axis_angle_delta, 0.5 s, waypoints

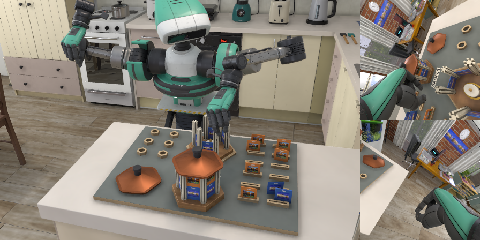R 399 -325 287, 0 0 -100, 99 -12 0, 0, tips 13 40 123, 18 51 125, 6 44 68, -10 41 60, -22 40 55. L 568 263 154, 13 25 -96, -85 52 3, 4, tips 15 -33 125, 15 -61 126, 6 -44 75, -10 -41 66, -22 -39 59. Base. Camera 1543 412 718, -85 -25 -47, -27 96 -3

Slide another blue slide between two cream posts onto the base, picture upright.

right position: 0.0 0.0 0.0; thumb: 0.2 0.3 0.0; index: 0.0 -0.3 -0.1; middle: 0.0 0.0 -0.1; ring: 0.0 0.0 0.0; little: 0.0 0.0 0.0
left position: 7.3 12.2 -2.8; rotation: -0.34 -0.06 0.94 34.2; gripper: 0.5; thumb: 0.0 0.0 0.0; index: 0.0 0.0 0.0; middle: 0.0 0.0 0.0; ring: 0.0 0.0 0.0; little: 0.1 0.0 0.0
base: 0.0 0.0 0.0
